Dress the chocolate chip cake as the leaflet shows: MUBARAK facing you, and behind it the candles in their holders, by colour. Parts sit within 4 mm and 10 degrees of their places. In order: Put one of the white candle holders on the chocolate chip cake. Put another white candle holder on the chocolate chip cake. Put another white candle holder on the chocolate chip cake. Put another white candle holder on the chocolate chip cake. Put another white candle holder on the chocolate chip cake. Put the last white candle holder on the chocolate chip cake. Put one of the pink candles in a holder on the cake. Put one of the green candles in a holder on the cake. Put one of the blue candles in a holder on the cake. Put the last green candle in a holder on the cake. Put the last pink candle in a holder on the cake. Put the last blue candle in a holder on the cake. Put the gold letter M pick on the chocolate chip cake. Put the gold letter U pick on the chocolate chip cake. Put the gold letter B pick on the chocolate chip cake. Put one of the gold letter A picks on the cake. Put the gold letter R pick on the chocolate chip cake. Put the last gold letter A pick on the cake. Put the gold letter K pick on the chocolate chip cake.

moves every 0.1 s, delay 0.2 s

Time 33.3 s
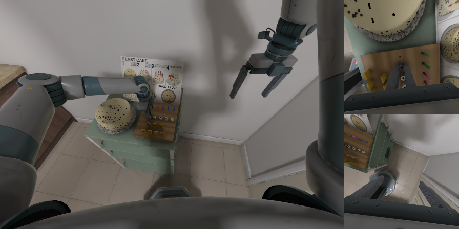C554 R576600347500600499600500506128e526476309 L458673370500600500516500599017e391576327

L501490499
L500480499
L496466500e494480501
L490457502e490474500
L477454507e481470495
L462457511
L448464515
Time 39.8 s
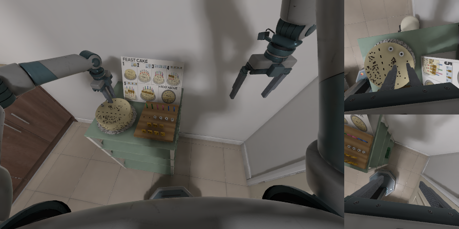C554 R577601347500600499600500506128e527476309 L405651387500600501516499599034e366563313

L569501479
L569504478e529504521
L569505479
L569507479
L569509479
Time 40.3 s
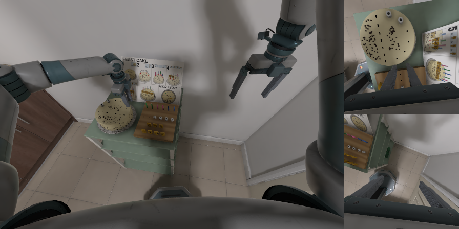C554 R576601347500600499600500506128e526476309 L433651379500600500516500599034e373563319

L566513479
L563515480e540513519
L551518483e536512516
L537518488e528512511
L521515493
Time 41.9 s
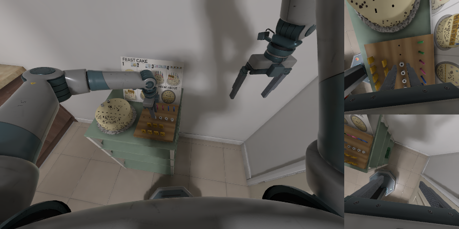C554 R576601347500600499600500506128e526476309 L468665369500600500516500599034e396573330

L500512499
hold
hold
hold
L500499499500500500466
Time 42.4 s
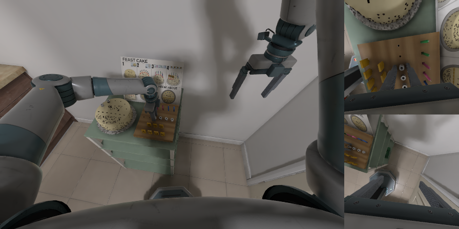C554 R576601347500600499600500506128e526476309 L468673369500600500516500599034e397578330

hold
hold
hold
L500497499
L500489499
L500479500e499486503
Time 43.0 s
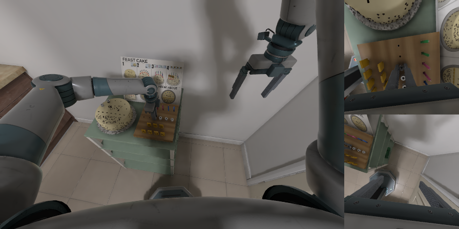C554 R576601347500600499600500506128e526476309 L468673369500600500516500599017e397578330

L496468501
L490462503
L475460508
L461462514
L447468519
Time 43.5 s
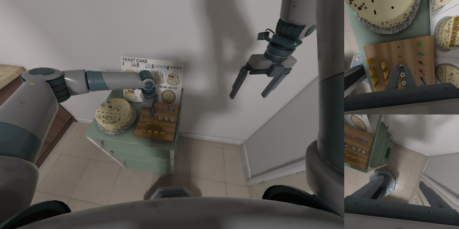C554 R576601347500600499600500506128e526476309 L466663370500600500516500599017e395573330

L441474521e467482485
L437479523e471484486
L437481523
L436485524
L436487524
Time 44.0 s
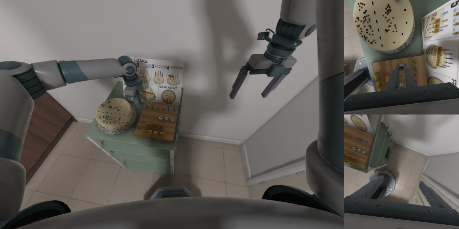C554 R576601347500600499600500506128e527476309 L443652378501600500516500599017e382564325

L436491524
L436494524
L438499523e491500493
L442503521e495501496
L456508516
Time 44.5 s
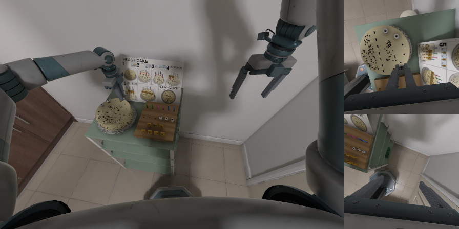C554 R576601347500600499600500506128e527476309 L416648389501600499516500599017e372562319

L470511511
L485509505
hold
hold
hold
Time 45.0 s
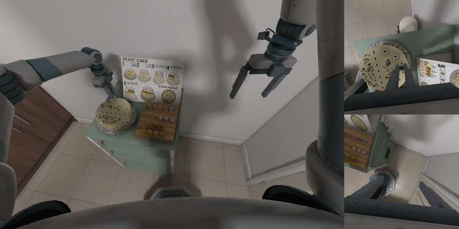C554 R576601347500600499600500506128e527476309 L401651394501600500516500599017e371563317

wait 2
L501500499
L501502499
L502504499
L502505499
L501506499
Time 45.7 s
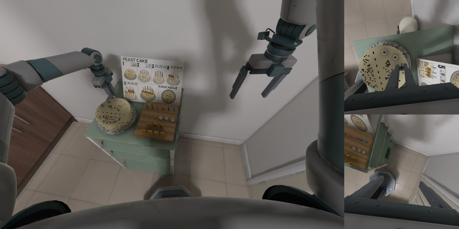C554 R576601347500600499600500506128e526476309 L401652395500600500516500599017e371564317

L501506499
L501506499
L501506499
L501506499
L501506499
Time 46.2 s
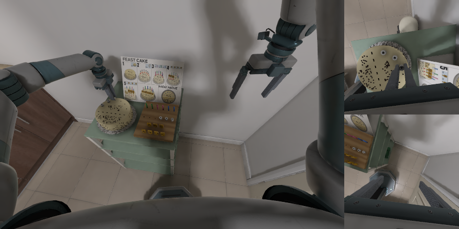C554 R576601347500600499600500506128e526476309 L401655395500600500516500599017e371565317

L501506499
L501506499
L501506499
L501506499
L502505499
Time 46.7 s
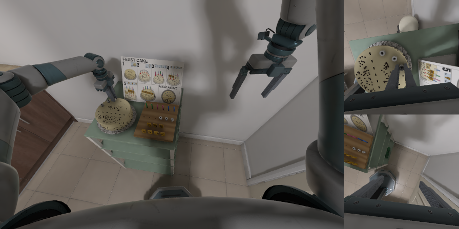C554 R576601347500600499600500506128e526476309 L401658395500600500516500599017e372567317

hold
hold
L501499499
hold
hold
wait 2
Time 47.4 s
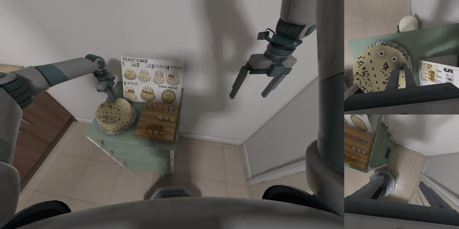C554 R576601348500600499600500506128e526476309 L401659395500600500516500599017e372568318

hold
hold
hold
L501499499500500500517
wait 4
L501493498
L502485498
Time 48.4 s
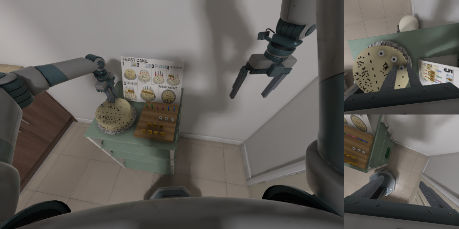C554 R576601347500600499600500506128e526476309 L401659395500600499516500599034e372568318

L511478495
L525476490
L541479485
L555484480e510492509
L564490476e514495511
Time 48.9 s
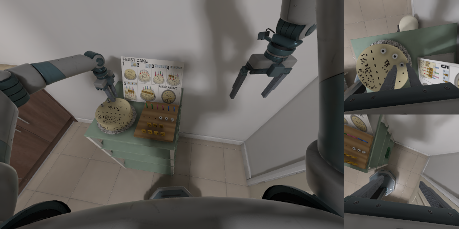C554 R576601347500600499600500506128e527476309 L404654394500600500516500599034e371566317

L568495475500500500500e518498513
L568498474e521500515
L568501474
L568503474
L568504474
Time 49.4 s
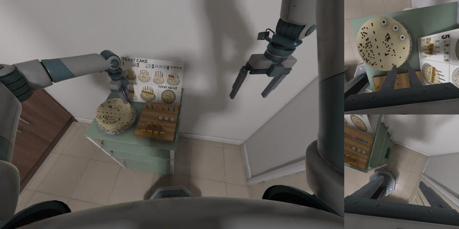C554 R576601347500600499600500506128e526476309 L428650385500600500516500599034e375563321

L568507474
L568510474e541510520
L566513476
L563516477
L552518480
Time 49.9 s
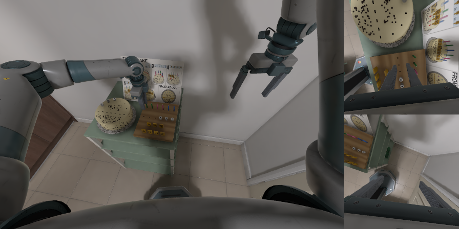C554 R576600347500600499600500506128e526476309 L456652375500600500515500599034e388565328

L537518485
L521514491
hold
hold
L500500499
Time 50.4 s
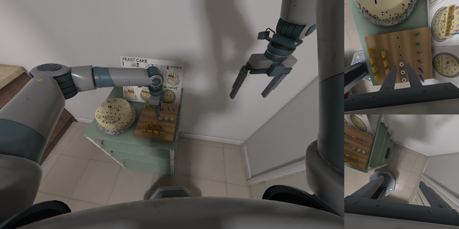C554 R576601347500600499600500506128e526476309 L476660368500600500516500599034e401571333

hold
hold
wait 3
L499499498
hold
hold
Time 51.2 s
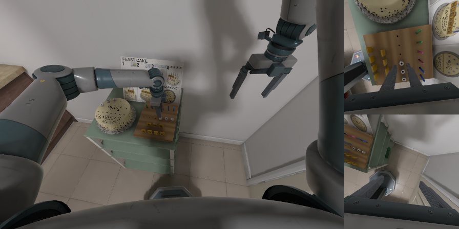C554 R576601347500600499600500506128e526476309 L477661368500600500516500599034e402572333

hold
L500506499
L500514500
L500524499e506513499
L500528499
L500526499
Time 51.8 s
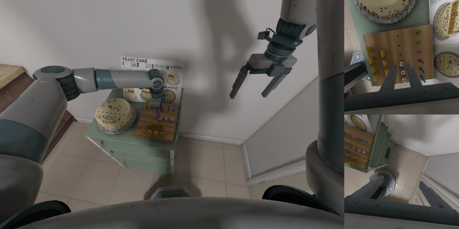C554 R576601347500600499600500506128e526476309 L477663368500600500516500599034e402573333

L500520499
L500512499
hold
hold
hold
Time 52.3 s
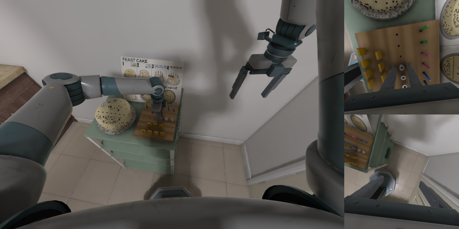C554 R576601347500600499600500506128e526476309 L477673367500600500515500599034e404579332

L500499499501500500466
hold
hold
hold
L500498499
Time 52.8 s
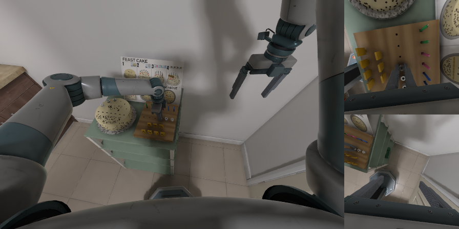C554 R576601347500600499600500506128e526476309 L477673368500600500516499599017e404579332

L500490499
L500480499
L496470500
L490465503e491478502
L474464509
L460466515
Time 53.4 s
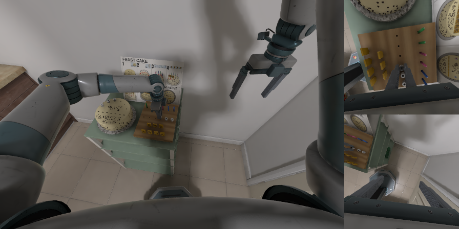C554 R576601347500600499600500506128e526476309 L476667368500600501516499599017e403577332

L447471519499500500500
L441475521
L438479522e465485485
L437481523e469485486
L436483524
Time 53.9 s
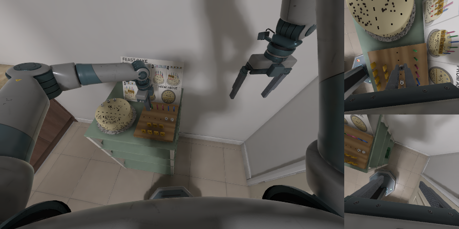C554 R576601347500600499600500506128e526476309 L458655375500600500516500599017e391568329

L436486524500500501500
L436488524
L436492524
L438496523
L443500521e491499494
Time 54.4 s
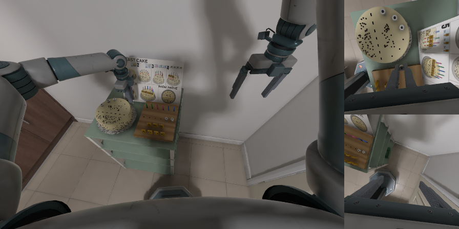C554 R576601347500600500600500506128e526476309 L431648385500600500516500599017e378563322

L456506516e496501497
L470509510e500503500
L485508505e503507502
hold
hold
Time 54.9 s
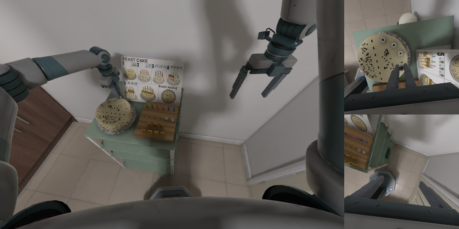C554 R576601347500600500600500506128e526476309 L411650393500600500516500599017e373562319

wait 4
L502498499
hold
hold
L502500498
L502502498
L502504499
L501505499
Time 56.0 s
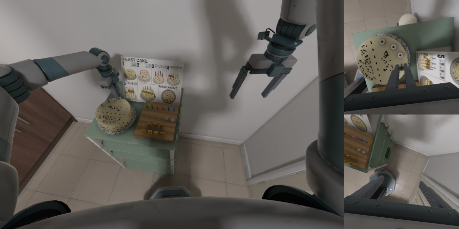C554 R576601347500600499600500506128e526476309 L410651393500600500516500599017e373563319

L501506499
L501506499
L501506499
L501506499
L501506498
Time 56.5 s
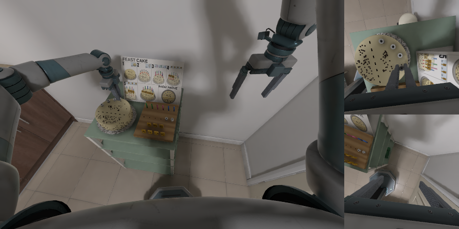C554 R576601347500600499600500506128e526476309 L411654393500600500516500599017e373565319

L501506498
L501506499
L501506499
L501506499
L501506499
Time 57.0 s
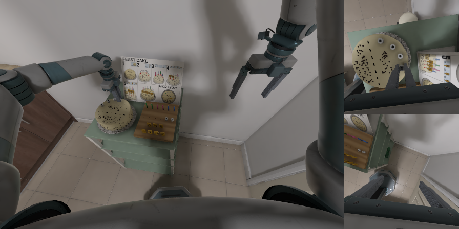C554 R576601347500600499600500506128e526476309 L411657393500600500516500599017e374567319

L501505499
hold
hold
L501500499500500500517
hold
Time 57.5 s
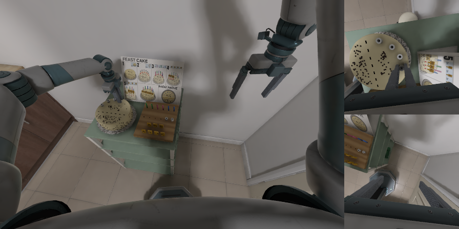C554 R576601347500600500600500506128e526476309 L411659393500600500516500599017e374568319

hold
hold
L501497498
L502489498
L504480497
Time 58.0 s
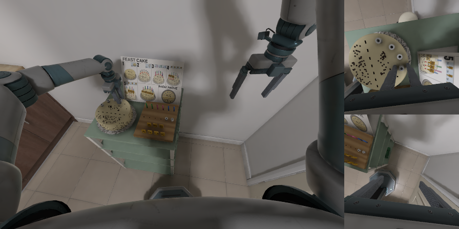C554 R576601347500600499600500506128e526476309 L411660393500600500516500599034e375568319

L516475494
L530476488e504488504
L547481483e510490508
L558486478e515493511
L566493475e521498514
